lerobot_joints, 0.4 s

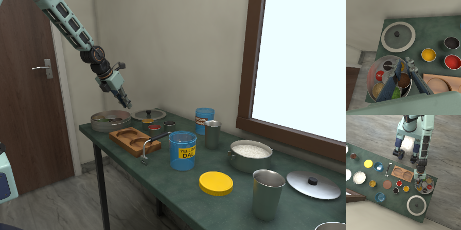R joints -44 32 -19 110 14 6 2, 589 263 115, 55 15 -82, 27 -96 0, 16. Torso joints 324. Camera 76 -593 375, 66 69 -31, 72 -69 0
{"j1.pos": -44.2, "j2.pos": 31.6, "j3.pos": -19.3, "j4.pos": 110.2, "j5.pos": 13.6, "j6.pos": 5.5, "j7.pos": 2.1, "grip.pos": 12, "t1.pos": 324.1}

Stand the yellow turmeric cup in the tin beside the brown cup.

{"j1.pos": -17.2, "j2.pos": 33.5, "j3.pos": 1.2, "j4.pos": 108.9, "j5.pos": 8.9, "j6.pos": 2.5, "j7.pos": -10.0, "grip.pos": 12, "t1.pos": 324.1}
